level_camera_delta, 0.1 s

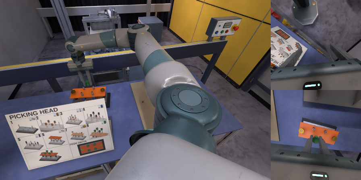R -308 543 607, 1 100 -1, -98 1 -20, 27. L -464 355 -15, 0 100 0, -46 0 -89, 128. Base. Head -62 45. Camera 721, 0 70 71, 100 0 0

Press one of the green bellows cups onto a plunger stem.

R456512518501484501473 L500500500500500500500 B500500500
